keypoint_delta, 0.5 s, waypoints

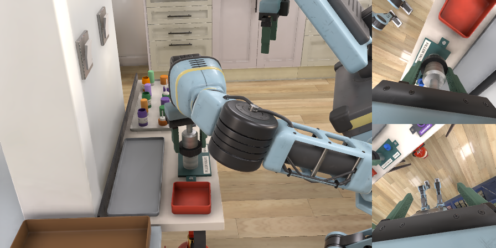R 220 345 1061, 0 100 0, 34 0 94, 110. L -8 546 857, 1 100 0, -96 1 -28, 60. Base. Camera 1477, -2 49 87, 100 3 0

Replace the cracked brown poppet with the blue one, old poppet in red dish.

R501500500 L503500499563499454435500546 B500500500
